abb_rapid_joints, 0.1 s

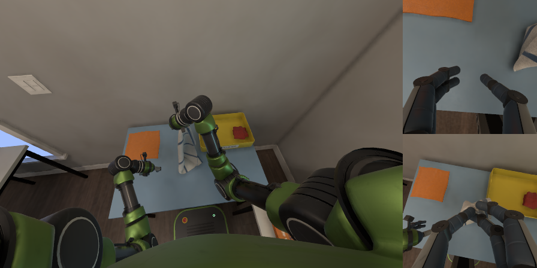R joints -27 20 126 33 -108 112, 516 39 1170, 48 7 -87, 25 -97 6, 0, tips 0 1 144, 12 19 144, -12 3 148. L joints 18 -12 119 43 -106 81, 401 244 910, 17 0 -98, 0 -100 0, 36, tips 0 28 146, 12 -26 147, -12 -26 147. Torso joints 704. Base. Head -8 56. Camera 103 -9 1698, 55 -8 -83, -14 -99 0
T_ROB_R: MoveAbsJ [-26.8,19.9,126.2,32.6,-108.1,111.8], vmax, fine, tool0;
T_ROB_R: g_MoveTo 0.0;
T_ROB_R: Set_thumb [0.0,1.4,143.8];
T_ROB_R: Set_index [11.5,18.6,144.5];
T_ROB_R: Set_middle [-11.5,3.0,147.6];
T_ROB_L: MoveAbsJ [18.4,-12.4,118.6,42.9,-106.4,80.6], vmax, fine, tool0;
T_ROB_L: g_MoveTo 36.3;
T_ROB_L: Set_thumb [0.0,27.6,145.8];
T_ROB_L: Set_index [11.5,-25.7,147.1];
T_ROB_L: Set_middle [-11.5,-25.9,146.6];
Set_torso [704.2];
Set_base [0.0,0.0,0.0];
Set_head [-7.9,56.0];

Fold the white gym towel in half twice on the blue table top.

T_ROB_R: MoveAbsJ [-29.2,26.7,129.0,26.1,-107.5,118.7], vmax, fine, tool0;
T_ROB_R: Set_thumb [0.0,10.3,138.7];
T_ROB_R: Set_index [11.5,17.3,144.0];
T_ROB_R: Set_middle [-11.5,-9.5,141.8];
T_ROB_L: g_MoveTo 35.7;
T_ROB_L: Set_thumb [0.0,27.5,145.8];
T_ROB_L: Set_index [11.5,-25.6,147.2];
T_ROB_L: Set_middle [-11.5,-25.5,146.1];
Set_base [0.1,-0.1,0.0];
